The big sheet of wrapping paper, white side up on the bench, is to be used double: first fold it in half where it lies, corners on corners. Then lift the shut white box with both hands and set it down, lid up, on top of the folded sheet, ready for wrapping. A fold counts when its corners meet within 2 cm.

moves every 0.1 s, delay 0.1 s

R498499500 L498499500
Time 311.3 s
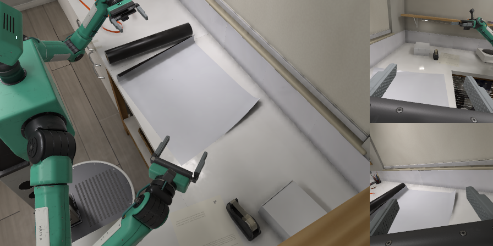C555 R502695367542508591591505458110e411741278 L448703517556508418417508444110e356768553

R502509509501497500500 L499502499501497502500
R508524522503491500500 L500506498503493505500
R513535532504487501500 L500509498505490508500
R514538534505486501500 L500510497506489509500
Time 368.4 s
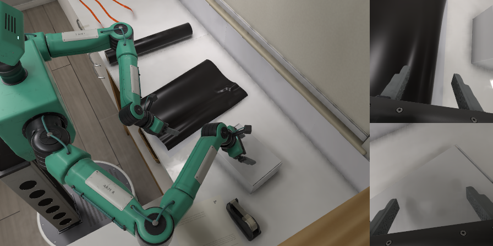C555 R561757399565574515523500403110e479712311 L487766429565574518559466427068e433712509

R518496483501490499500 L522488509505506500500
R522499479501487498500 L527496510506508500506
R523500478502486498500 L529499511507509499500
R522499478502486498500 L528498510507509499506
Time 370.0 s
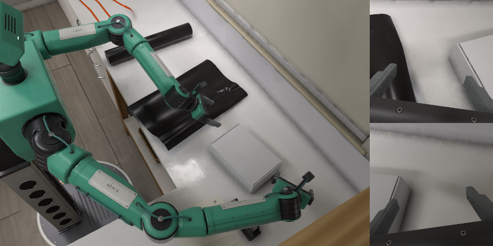C555 R598758363540567563584501446110e482716317 L534761444573567513518499402110e434701506

L498498500
hold
hold
hold
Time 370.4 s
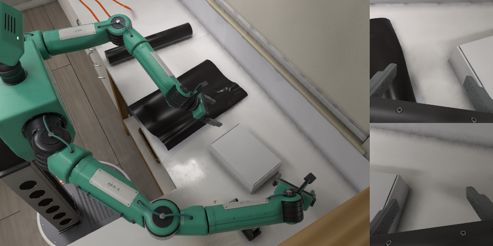C555 R598758362539567563585500447110e483716319 L534761444574567513517500401110e434701506

R498499502
hold
R497498501
hold
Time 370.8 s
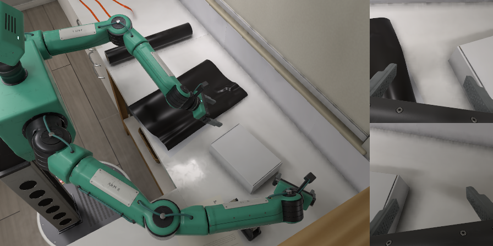C555 R598758363539567563585500447110e483716319 L534761444573567513517500401110e434701506

hold
R496513502 L499510499
R495527503 L500521497
R494534502 L501527496
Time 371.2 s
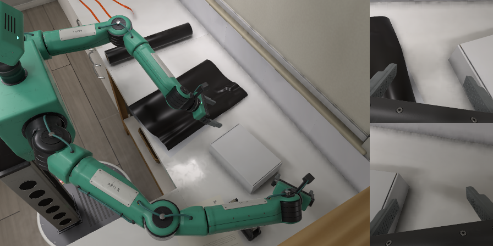C555 R597762363539567563585500447110e483717318 L534764444573567512517500401110e434702506

R494531502501501500500 L503524497500500500500
R491522506 L503517494
R489512510 L505509491
R488503512 L507503489
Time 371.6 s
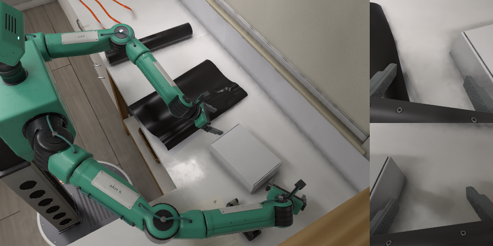C555 R595773365539567563584501446110e482722318 L536773441573567512517500401110e435709502

R488500512 L508500488
R490499511 L507498489
R490498512500499500500 L505497490499500500500
R492493512 L504492491
